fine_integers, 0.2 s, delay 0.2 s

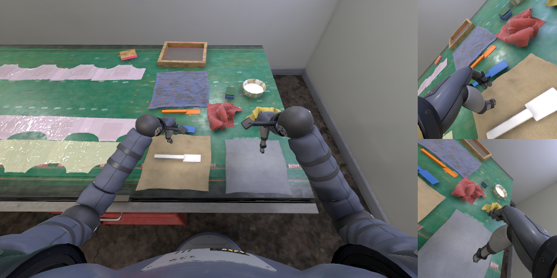R 480 -181 1012, 0 0 -100, 100 0 0, 96, tips 15 -12 123, 21 106 124, 4 106 125, -13 107 122, -28 104 102. L 554 158 906, -1 1 -100, -99 12 1, 32, tips 15 -23 124, 24 -70 126, 6 -70 125, -10 -39 65, -22 -39 59. Base. Head 0 55. Camera 122 0 1504, 57 0 -82, 0 -100 0
48008,-18110,101217,-22204,-22211,38,9600,1503,-1207,12306,2110,10566,12423,398,10634,12532,-1252,10671,12162,-2814,10438,10221,55357,15845,90621,-20787,23547,129,3199,1501,-2312,12430,2414,-6996,12582,620,-7027,12514,-969,-3941,6543,-2165,-3924,5915,0,0,0,6,9602

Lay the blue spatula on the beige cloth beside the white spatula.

48009,-18109,101213,-22201,-22210,42,9600,1492,-1200,12307,2113,10562,12425,393,10631,12533,-1256,10666,12164,-2816,10434,10224,59870,16833,90658,-20444,23761,44,3159,1503,-2321,12376,2412,-7007,12581,617,-7037,12510,-968,-4040,6622,-2153,-3933,5938,1,0,-1,3,9602
